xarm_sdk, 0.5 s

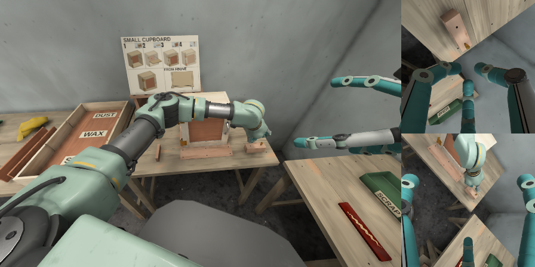R 373 -152 482, 58 46 -67, 70 -71 12, 142, tips 0 -82 147, 71 41 147, -71 41 147. L 629 -82 179, 50 -30 -81, 80 53 29, 23, tips 0 19 146, 17 -10 147, -17 -10 146. Base. Head 19 45. Camera 103 24 662, 66 23 -71, 32 -95 0
right.set_servo_cartesian([373.0, -151.7, 481.8, 169.6, -47.1, 52.4])
right.set_gripper_position(850)
right.move_thumb(0.0, -81.8, 146.7)
right.move_index(70.7, 40.8, 146.7)
right.move_middle(-70.7, 40.8, 146.7)
left.set_servo_cartesian([629.1, -81.9, 179.2, 160.3, 30.3, 113.1])
left.set_gripper_position(137)
left.move_thumb(0.0, 19.1, 146.3)
left.move_index(16.8, -10.2, 146.6)
left.move_middle(-16.9, -9.7, 146.4)
base.move(0.0, 0.0, 0.0)
head.move(18.8, 45.3)

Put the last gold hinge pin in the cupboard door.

right.set_servo_cartesian([373.2, -151.3, 481.8, 169.7, -47.0, 52.4])
left.set_servo_cartesian([687.3, -125.6, 95.6, 160.1, 30.5, 113.3])
left.move_thumb(0.0, 19.9, 146.4)
left.move_index(17.3, -9.4, 146.5)
left.move_middle(-16.8, -9.7, 146.4)
base.move(0.1, -0.1, 0.0)
